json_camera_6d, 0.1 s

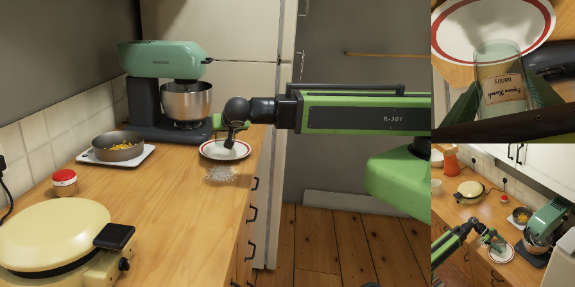R 31 -45 1172, -11 17 98, -99 5 -12, 69. Camera 1417, -1 -92 -39
{"arm": {"position": [0.031, -0.045, 1.172], "rotation": [0.071, 0.984, -0.166, -0.992, 0.052, -0.118], "gripper": 0.069}}

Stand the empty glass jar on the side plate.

{"arm": {"position": [0.031, -0.037, 1.176], "rotation": [0.078, 0.975, -0.209, -0.992, 0.054, -0.117], "gripper": 0.059}}
